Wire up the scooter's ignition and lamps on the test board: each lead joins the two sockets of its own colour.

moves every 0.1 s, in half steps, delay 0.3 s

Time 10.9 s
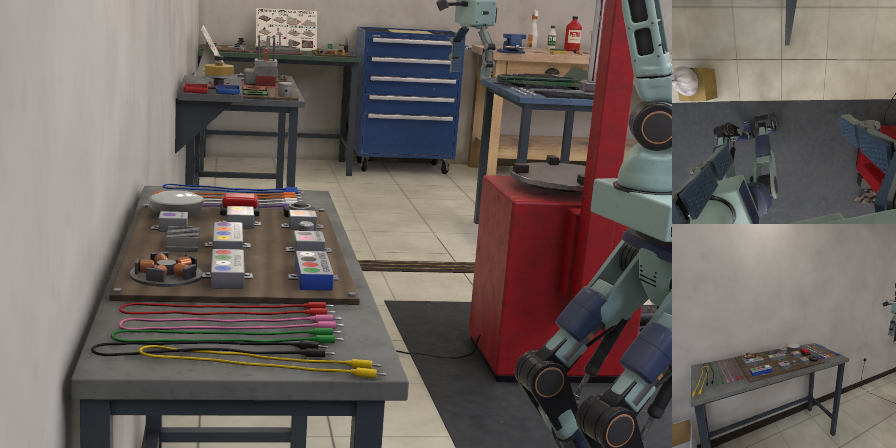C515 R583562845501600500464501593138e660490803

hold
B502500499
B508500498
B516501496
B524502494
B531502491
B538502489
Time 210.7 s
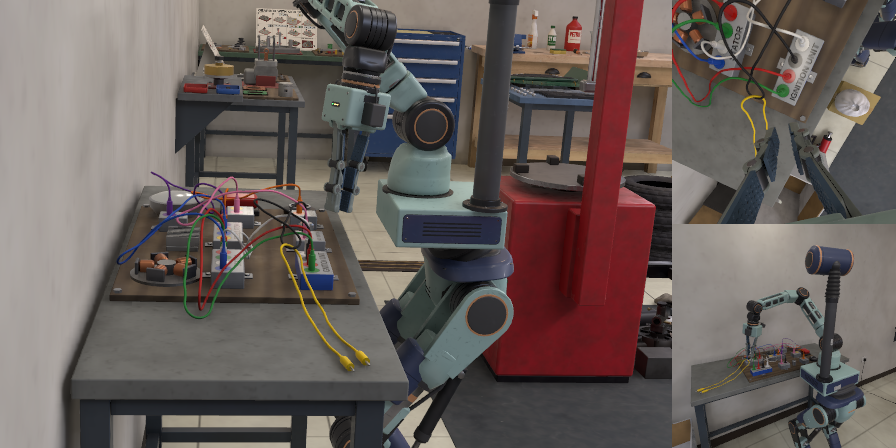C515 R507594643490599489572515568018e490512735

R501508406472514477500
R502510404472514477500
R500510401472514477500
R500512403472514477500
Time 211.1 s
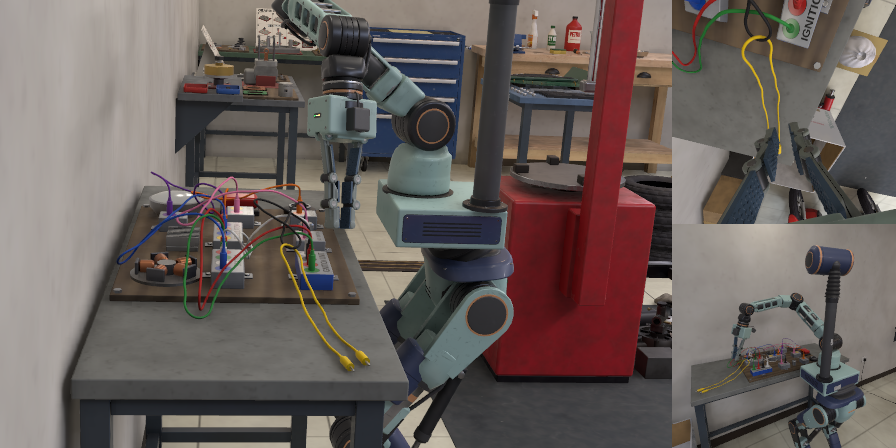C515 R507596621505595471581514557018e484520728

R501518408472514479500
R501528414474514479500
R501552428474512479500
R499576446476512479500
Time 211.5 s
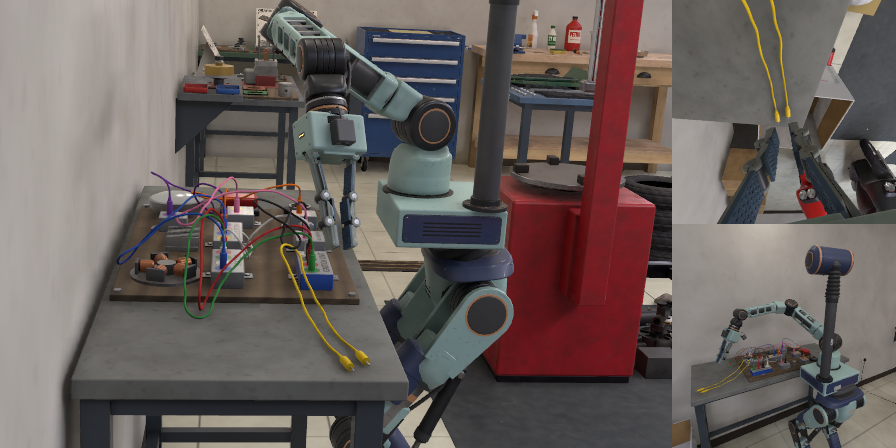C515 R507598600517586452588509546018e480531721

R499582472482510484500
R499580490487506491500
R502562500490504495500
R502546502494502495500
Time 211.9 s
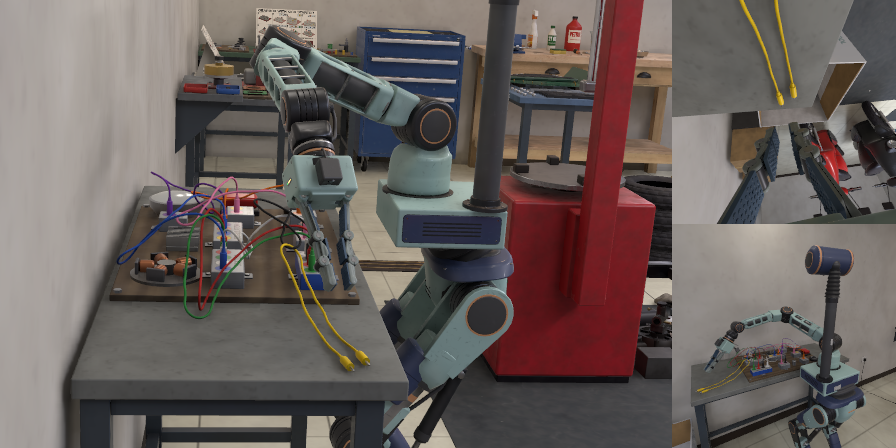C515 R507610586523573436593502537018e476543716

R500522502
hold
hold
hold
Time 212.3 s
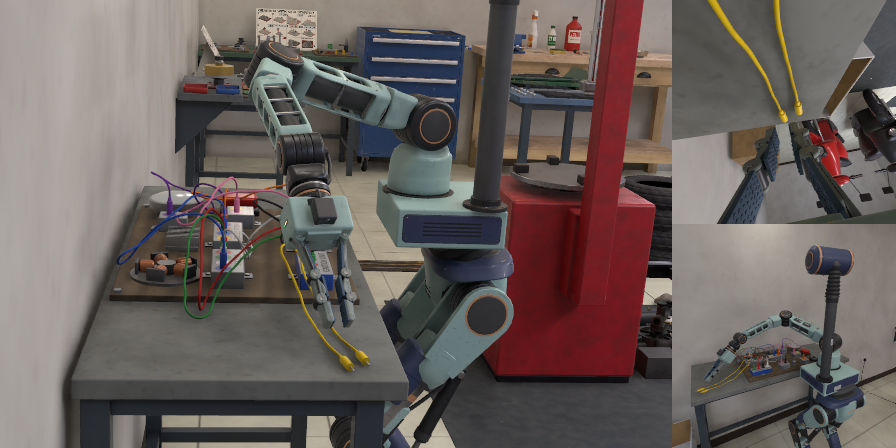C515 R507622585525569432594500534018e473550716

R503512486
R509524475
R511528471
R509524475
R506522479
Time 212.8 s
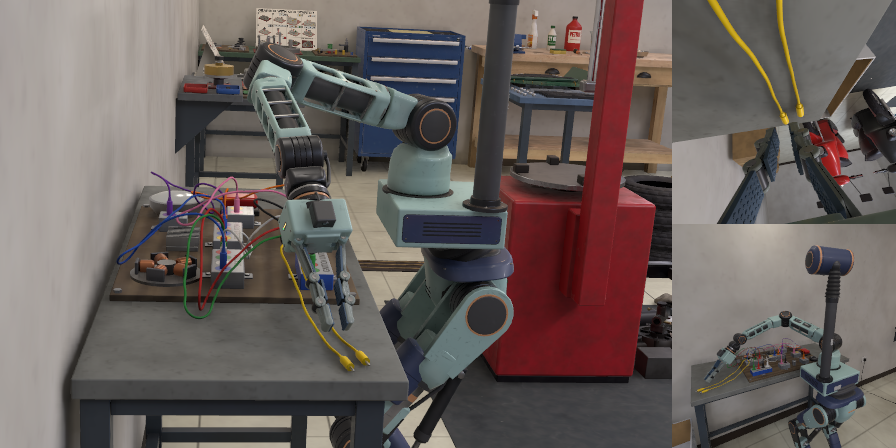C515 R507623584525568432594500534018e473552715

R506522482
R506520484
R503516488
R503510494
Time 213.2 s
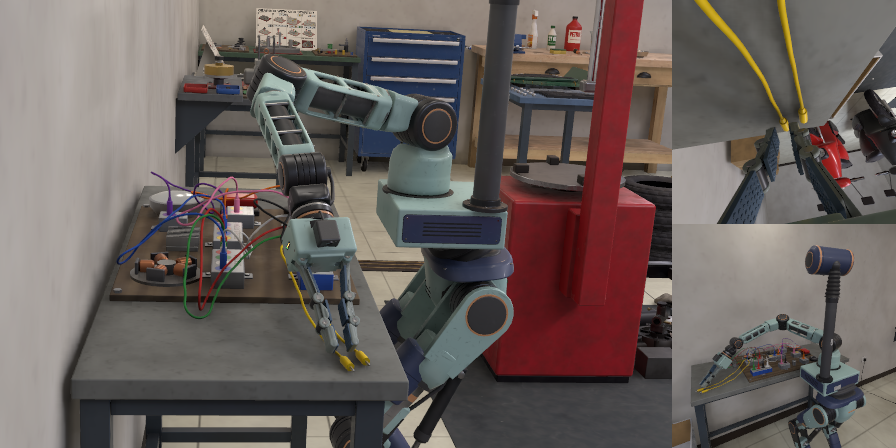C515 R509629579525569432594500535018e475557709

hold
hold
R500504498500500500491
R500504498500500500491
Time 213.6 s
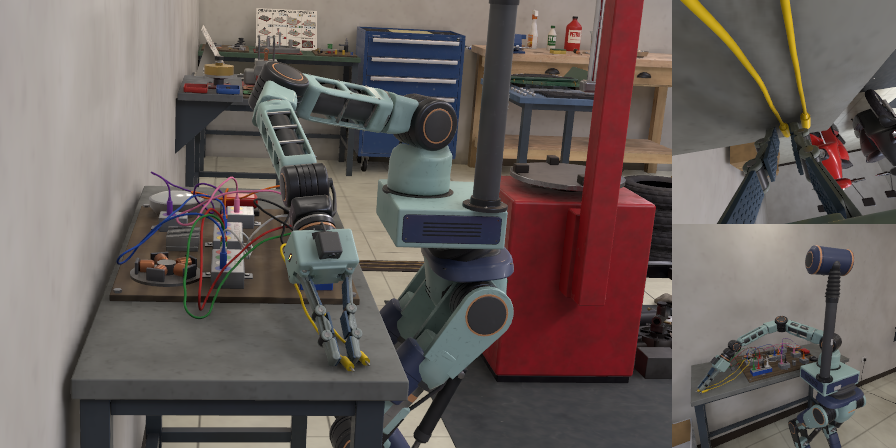C515 R510632576525568432594500534018e476559707

R500504498500500500483
R500504500
hold
hold
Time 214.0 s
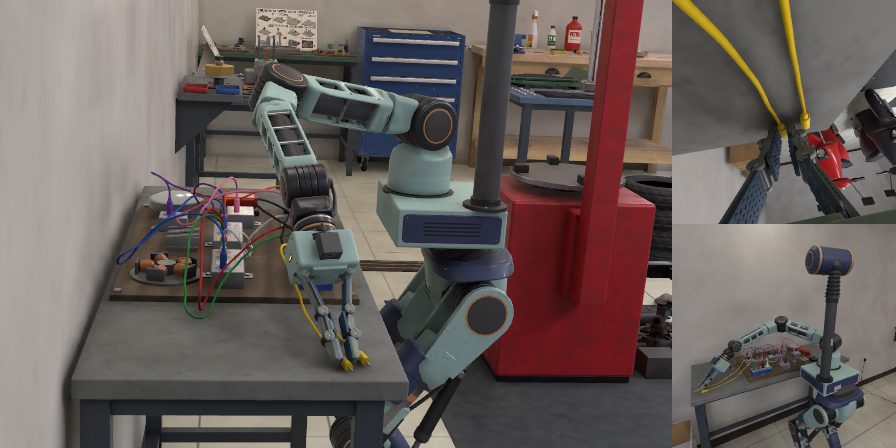C515 R510632576525568431594500535011e476559707

R500480500504500502500
R500452500508498505500
R502420498511496507500
R502406498515496510500
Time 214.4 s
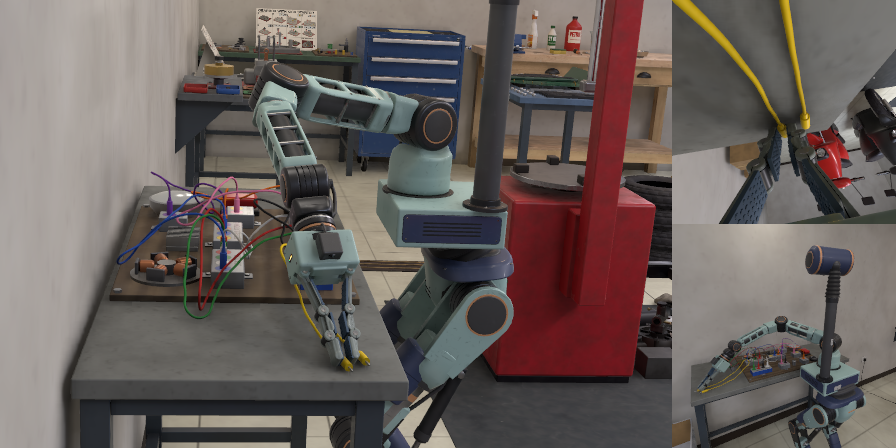C515 R510632576525568432594500535011e476559707

R500394500517496512500
R499390508519496512500
R489400531523494514500
R476416554526492517500
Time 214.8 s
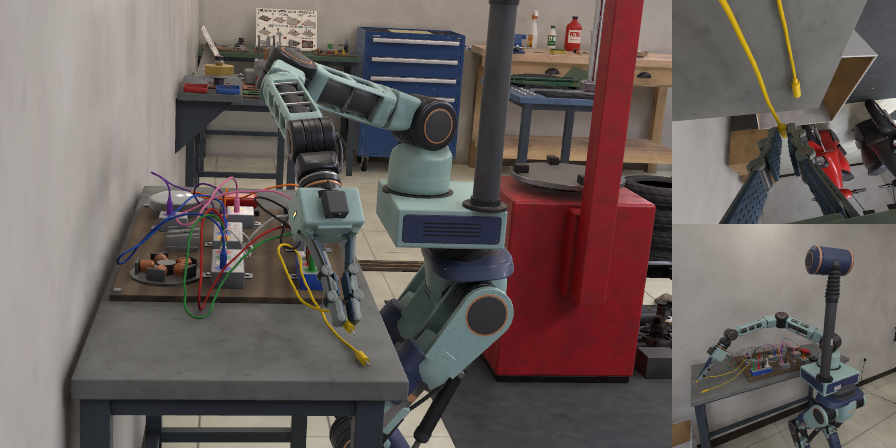C515 R510615576522576439593502537011e479551705

R466446579528492519500
R456474594530492519500
R451492604530492519500
R451500604530492517500
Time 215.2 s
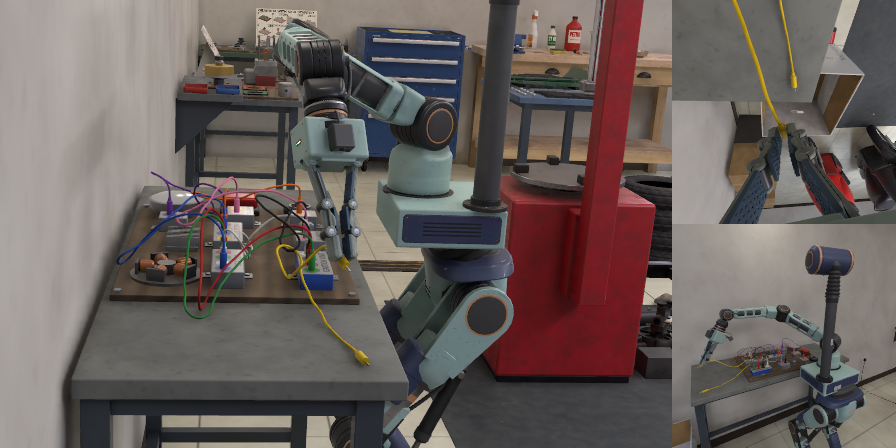C515 R507594584516587454590506542011e487539703

R451500604530494519500
R449500603530494519500
R449502605530492519500
R451504606530492517500
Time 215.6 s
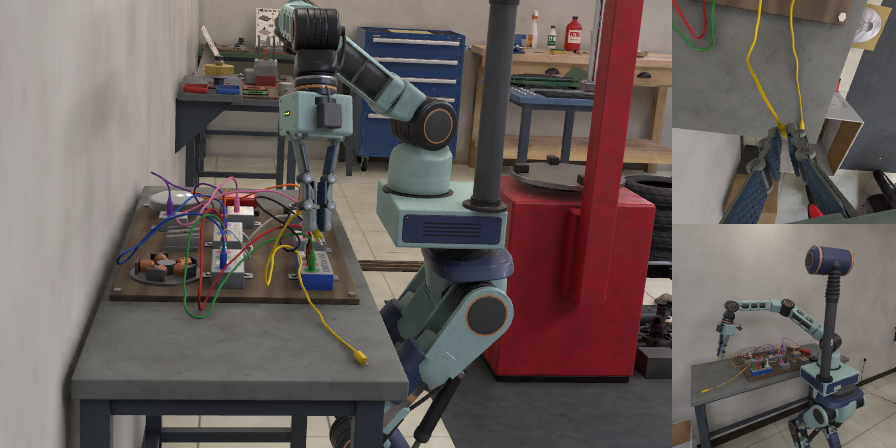C515 R497592606504596474587509549011e487530711

R451504606530494517500
R449504607530494519500
R449504605530492519500
R451502606530492519500
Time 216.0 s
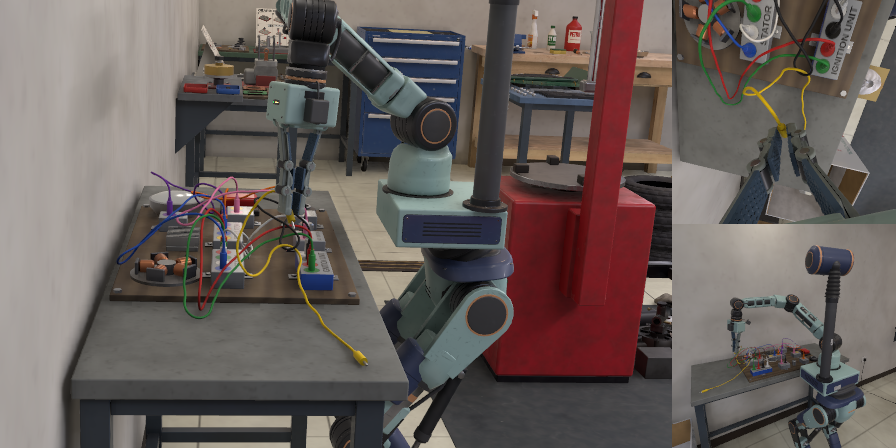C515 R486592629492600495582510556011e487523719

R449504605530494519500
R449504607530494519500
R451504606528494517500
R451504604528494517500e506484537
